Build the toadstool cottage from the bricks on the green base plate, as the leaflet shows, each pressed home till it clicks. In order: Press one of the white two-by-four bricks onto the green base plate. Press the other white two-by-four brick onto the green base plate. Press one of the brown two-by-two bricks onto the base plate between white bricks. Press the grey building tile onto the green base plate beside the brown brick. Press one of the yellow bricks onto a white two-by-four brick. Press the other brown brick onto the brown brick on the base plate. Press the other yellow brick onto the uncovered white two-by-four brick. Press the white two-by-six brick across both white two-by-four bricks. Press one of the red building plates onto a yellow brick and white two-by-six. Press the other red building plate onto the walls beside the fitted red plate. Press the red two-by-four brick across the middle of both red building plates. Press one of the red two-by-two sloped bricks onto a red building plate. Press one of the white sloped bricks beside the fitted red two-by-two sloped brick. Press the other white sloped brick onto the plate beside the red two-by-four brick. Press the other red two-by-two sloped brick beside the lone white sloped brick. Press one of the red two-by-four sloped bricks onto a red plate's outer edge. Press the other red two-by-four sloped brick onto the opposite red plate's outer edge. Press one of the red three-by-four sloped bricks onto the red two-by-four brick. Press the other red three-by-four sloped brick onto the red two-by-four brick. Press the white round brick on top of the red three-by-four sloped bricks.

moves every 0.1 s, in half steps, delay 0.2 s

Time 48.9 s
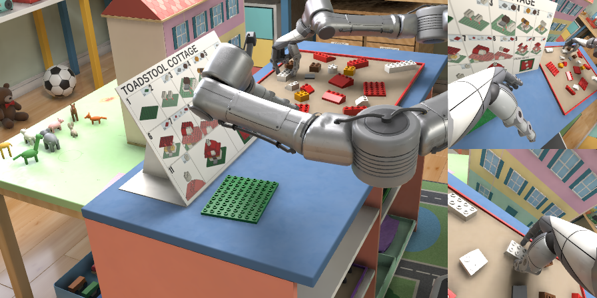C528 R535669694500600500415500553022t514525634i516578635m507547580r489543572e644633674 L514633542576557530561450439104t509510633i525388635m506387635r489387631e551609451

Ri500496500
Rt501504500i500496500
Rt499500500i500499500
Rt501511497i502489497m500500498r500500498
R503498501t502523493i503478493m500500496r500500497
R502484499t503530489i504471489r500500497
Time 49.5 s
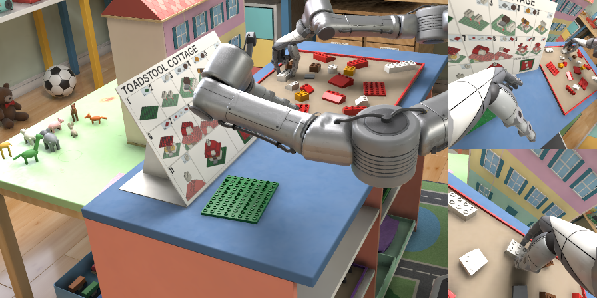C528 R535669694500600500415500553016t515528634i516574636m507547580r489543572e644633674 L514633542576557530561450439104t509510633i525388635m506387635r489387631e551609451

R504464494500498500500t503529490m500500497r500500497
R513450477500488500500t503529490i505471489m500500497r500500497
R524448454500476500500t502529490m500500497r500500497
R538458430500460500500t503529489m500500497r500500497e539486527
R545470413500446500500t503529489m500500497r500501497e546488529
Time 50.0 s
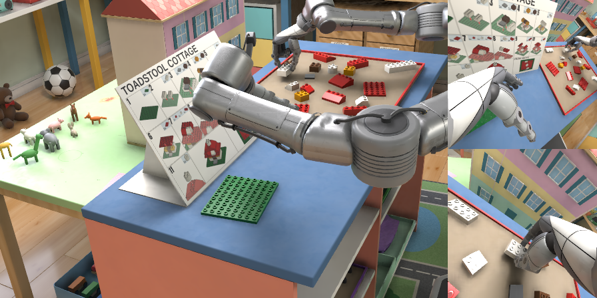C528 R536663692500600500413500550013t515530634i517572635m507547575r489544567e645631675 L514633542577557530561450439104t509510633i525388635m506387635r489387631e551609451

R547484408497440499500t503529489m500500497r500501497
R546494411497440499500t503529489m500500497r500501497
R545498413497438499500t503529489m500501497r500501498
R545500413497438499500t503529489r500501498
R545500413497440499500t504529489m500501499r500502499
